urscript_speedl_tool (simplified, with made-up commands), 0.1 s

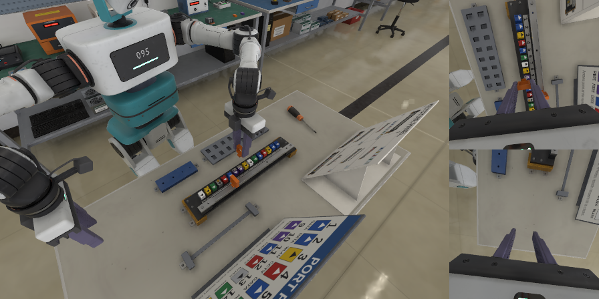R -329 497 163, 0 100 0, 61 0 -79, 46. L 49 525 447, -1 100 0, 61 1 -79, 33. Base. Camera 679, -1 76 65, 100 1 0

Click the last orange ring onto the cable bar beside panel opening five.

right: speedl(in_tool([0.000, 0.000, 0.000, 0.00, 0.00, 0.00]), a=5)
right: rq_move(163)
left: speedl(in_tool([0.196, 0.124, 0.000, 0.00, 0.00, 0.00]), a=5)
left: rq_move(208)
set_base([0.000, 0.000, 0.00])
